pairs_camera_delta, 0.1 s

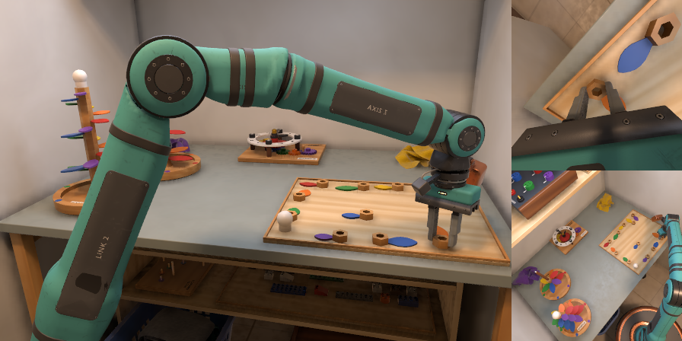R 392 140 880, 4 95 31, -69 -20 69, 32. Base. Camera 456, -4 -95 -31

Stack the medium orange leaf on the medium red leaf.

position x=-29 y=-42 z=+13 rotation rx=+0.1 ry=+0.4 rz=-0.4 grip=-2 | base forward=+0 left=+0 turn_left=+0.0
